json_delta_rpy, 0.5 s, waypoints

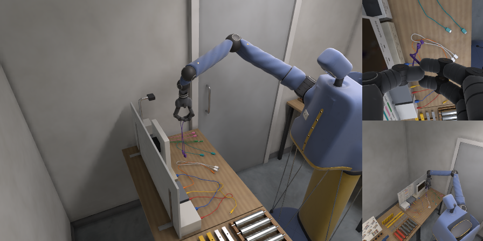R 875 -259 399, -1 2 -100, -100 -8 0, 0, tips 0 -9 159, 15 5 160, -15 5 160. Base. Camera 974 1208 1389, -4 -83 -56, -100 7 -3

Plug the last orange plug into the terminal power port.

{"arm": {"position": {"x": 0.0, "y": 0.4, "z": 0.8}, "rotation": {"roll": 0.0, "pitch": -0.5, "yaw": 0.1}, "thumb": {"thumb_x": 0.0, "thumb_y": 7.0, "thumb_z": -4.6}, "index": {"index_x": 0.0, "index_y": -5.0, "index_z": -2.7}, "middle": {"middle_x": 0.0, "middle_y": -5.8, "middle_z": -3.2}}, "base": {"forward": 0.0, "left": 0.1, "turn_left": 0.1}}
